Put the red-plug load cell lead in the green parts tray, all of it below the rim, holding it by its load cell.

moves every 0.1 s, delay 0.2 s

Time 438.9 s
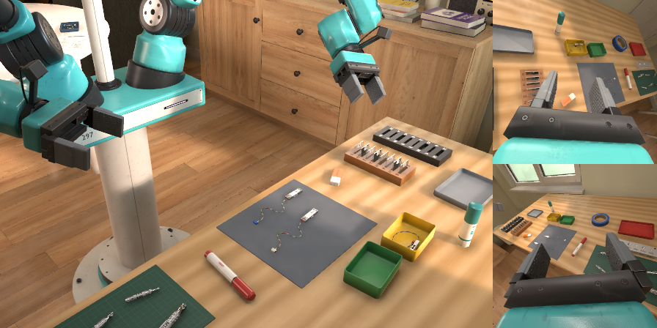C533 R443587403595521475474500403094 L566605476527552419413476456055

L515525459509493498493
L515525459509492498500
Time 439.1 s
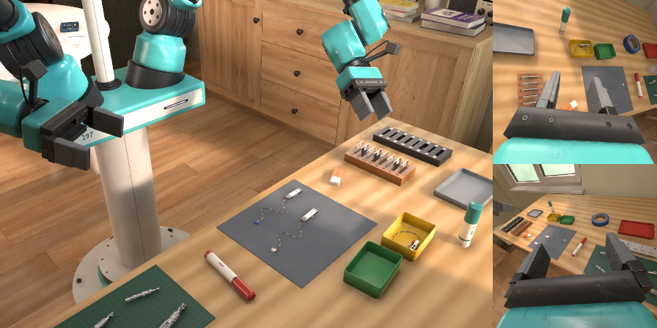C533 R443587403595521475474500403094 L569611467531557424416480450047

L515524459508491498492
L516524460507491498500
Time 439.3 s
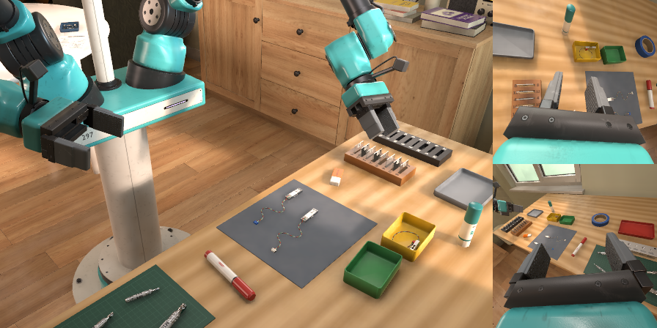C533 R443587403595521475474500403094 L572617458536562430418485445040

L516524459507490497494
L515523461506490497500
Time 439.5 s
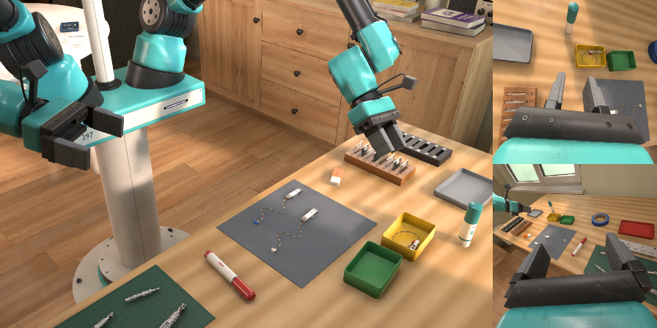C533 R443587403595521475474500403094 L575623449541565437422490439032

L513520465504491497500
L511515474503492498500
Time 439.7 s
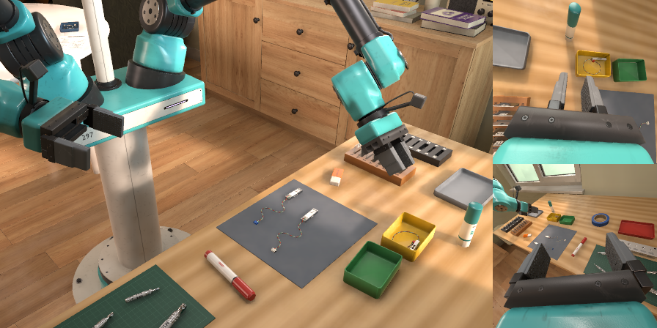C533 R443587403595521475474500403094 L579628440547568443426495433027

L507511481502494498500
L505506490
